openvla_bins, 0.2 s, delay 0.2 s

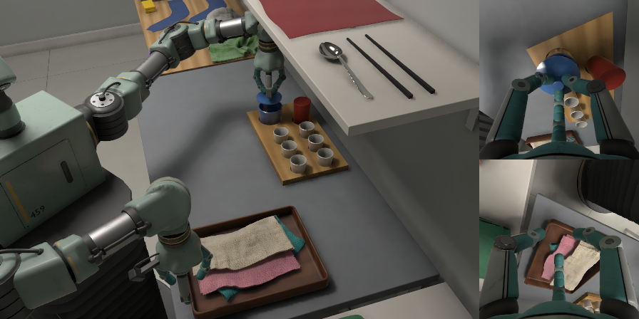R -108 253 926, 6 76 65, -16 -63 76, 50, tips 0 -33 147, 29 16 146, -29 17 146. L 95 -216 1442, 6 76 65, 91 -31 28, 14, tips 0 13 147, 14 -8 146, -13 -8 147. Base. Camera 899, -6 -76 -65

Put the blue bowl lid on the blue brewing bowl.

128 128 128 128 128 128 91 128 128 128 128 128 128 128 128 128 129 132 131 128 129 127 0 128 128 128 128 128 128 128 128 128 128 128 128
